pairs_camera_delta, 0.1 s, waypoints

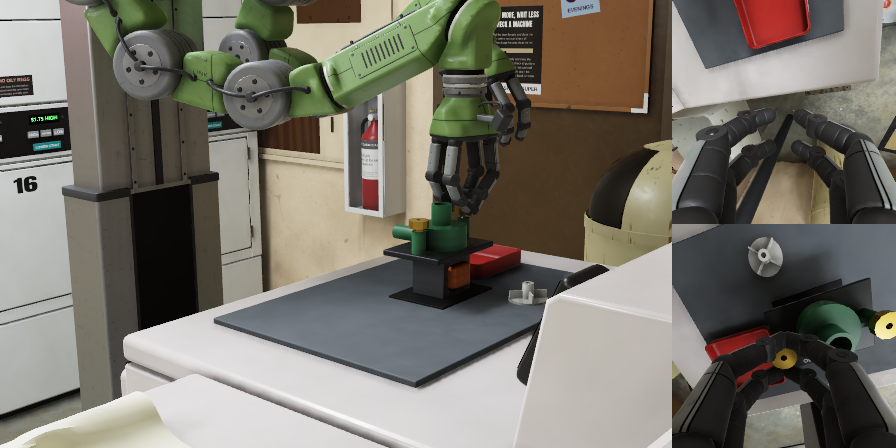R 177 -29 1263, 2 98 22, -85 13 -51, 0, tips 19 -2 145, 18 5 146, -18 6 146, -18 -6 146. L 274 -142 1475, 28 96 5, -50 10 86, 16, tips 18 16 147, 18 -16 147, -18 -16 147, -18 16 147. Base. Camera 378, -2 -98 -22

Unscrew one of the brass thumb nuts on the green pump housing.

R: position x=+0 y=-10 z=+0 rotation rx=-0.4 ry=+1.5 rz=+0.1 grip=+13 thumb thumb_x=-1 thumb_y=-14 thumb_z=+2 index index_x=+0 index_y=+10 index_z=+1 middle middle_x=+0 middle_y=+9 middle_z=+1 ring ring_x=+0 ring_y=-8 ring_z=+0 | L: position x=+0 y=+0 z=+0 rotation rx=-0.3 ry=+0.1 rz=+0.5 grip=+1 thumb thumb_x=+0 thumb_y=+0 thumb_z=+0 index index_x=+0 index_y=+0 index_z=+0 middle middle_x=+0 middle_y=+0 middle_z=+0 ring ring_x=+0 ring_y=+0 ring_z=+0 | base forward=+0 left=+0 turn_left=+0.0
